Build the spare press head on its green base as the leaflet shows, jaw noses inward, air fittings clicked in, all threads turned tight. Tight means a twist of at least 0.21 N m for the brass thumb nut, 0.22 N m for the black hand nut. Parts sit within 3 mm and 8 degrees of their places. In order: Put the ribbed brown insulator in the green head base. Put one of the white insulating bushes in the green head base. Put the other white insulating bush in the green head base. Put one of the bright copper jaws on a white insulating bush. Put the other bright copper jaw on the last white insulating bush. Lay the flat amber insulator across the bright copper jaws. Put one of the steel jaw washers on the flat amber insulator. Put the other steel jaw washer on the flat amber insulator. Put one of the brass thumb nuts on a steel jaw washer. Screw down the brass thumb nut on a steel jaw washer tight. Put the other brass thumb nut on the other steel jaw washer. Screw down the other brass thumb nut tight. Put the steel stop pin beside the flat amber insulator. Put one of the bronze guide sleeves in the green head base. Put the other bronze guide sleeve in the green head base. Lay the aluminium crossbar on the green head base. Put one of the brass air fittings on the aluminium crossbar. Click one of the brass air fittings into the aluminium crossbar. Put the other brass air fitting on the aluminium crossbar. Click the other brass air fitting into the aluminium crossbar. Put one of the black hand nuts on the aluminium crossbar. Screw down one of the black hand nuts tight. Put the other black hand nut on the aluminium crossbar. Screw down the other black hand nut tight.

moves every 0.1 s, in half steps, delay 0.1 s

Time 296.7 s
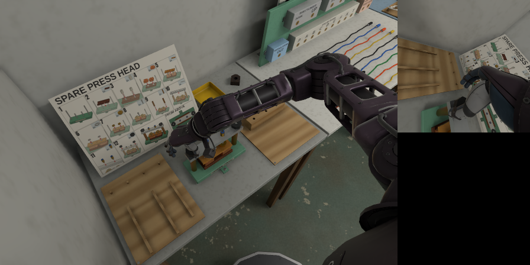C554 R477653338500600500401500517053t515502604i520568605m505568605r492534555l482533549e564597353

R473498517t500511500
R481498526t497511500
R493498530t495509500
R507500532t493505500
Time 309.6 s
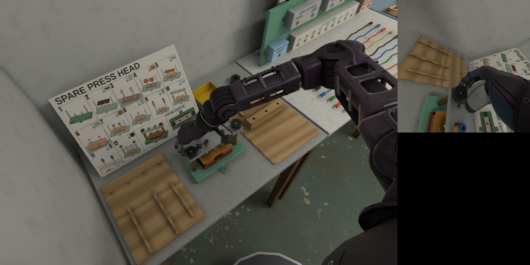C554 R484653341500600500401500488025t508521604i521559605m505558605r491536547l482535543e570591355

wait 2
Rt517535482i496481493
Rt513528489i497485495m500487495
Rt505510498i499495499m500495499
Rt500499500i501501500m500501500
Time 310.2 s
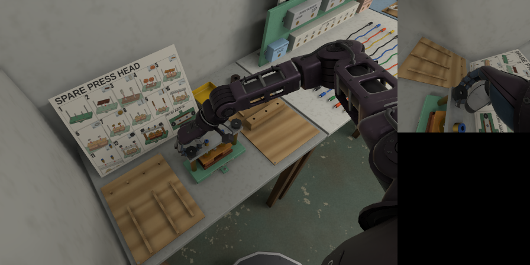C554 R484653341500600500401500484025t509521604i520559605m505558605r491536547l482535543e570591355

Rt500497500i500503500m500503500
Rt501496500i500505500m500505500
Rt504491500i499510500m500510500r500498502l500499503
Rt504492500i499505500m500506500r500499503
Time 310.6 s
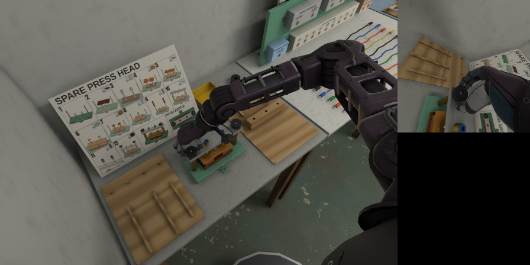C554 R484653341500600499401500485032t508517604i521562605m505561605r491536547l482535543e570591355

Rt503496500i499501500m500502500r500498506l501498505
Rt502500500l500500503
Rt501502500i500499500r500500502l500500502
Rr500500502l500500501
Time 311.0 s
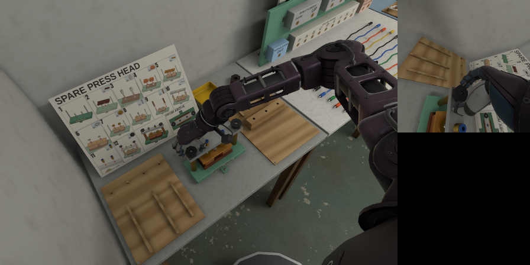C554 R484653341500600499401500485043t512511604i520566605m505567605r491534553l482533547e570591355

Rl500500501
hold
Rr500500501l501500501
R500488497t500488500i500512500m500512500r500500501
R500468497t500481500i500519500m500518500
R506442489l500499501
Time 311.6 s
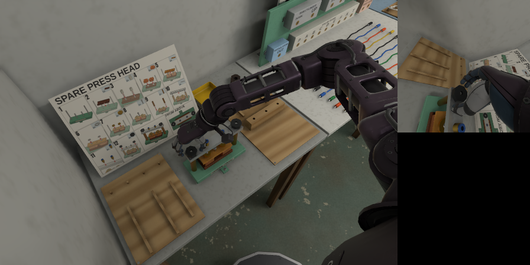C554 R484652341500600500401500485054t512506604i520573606m505573606r492534555l482534549e570591355

R516416474
R529410456
R541418441m500501500
R543442439
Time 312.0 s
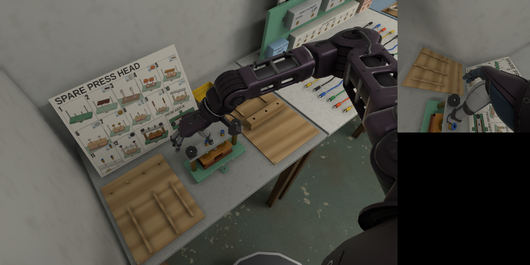C554 R488636335500600500401500485079t512493604i520585605m505584605r492534555l482533550e574584356

R534466450
R520484467
hold
hold
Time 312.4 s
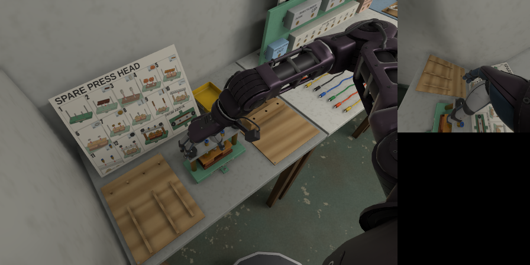C554 R494629326500600500401500485079t512493604i520585605m505585605r492534555l482533550e578580355

hold
hold
hold
hold
